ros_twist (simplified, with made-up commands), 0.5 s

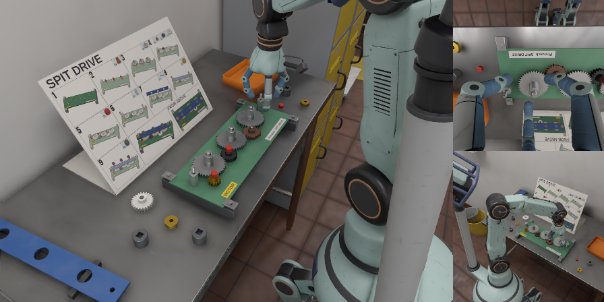R 311 -199 978, 0 -1 -100, 50 86 -1, 61, tips 0 -39 147, 33 19 147, -33 19 147. Base. Camera 9 547 1499, 36 -65 -67, -87 -50 1

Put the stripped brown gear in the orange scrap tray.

twist: {linear: {x: -0.001, y: 0.121, z: -0.071}, angular: {x: -0.01, y: 0.00, z: 0.00}}
gripper: {position: 0.061}
thumb: {thumb_x: 0.000, thumb_y: 0.000, thumb_z: 0.000}
index: {index_x: 0.000, index_y: 0.000, index_z: 0.000}
middle: {middle_x: 0.000, middle_y: 0.000, middle_z: 0.000}
cmd_vel: {linear: {x: 0.000, y: 0.000}, angular: {z: 0.000}}
